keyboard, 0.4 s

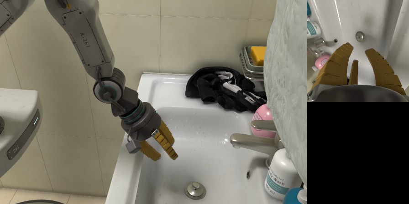R 35 560 558, 54 84 -1, -84 54 -10, 39. Camera 1410, 0 58 81, 100 0 0

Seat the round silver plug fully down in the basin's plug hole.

esc
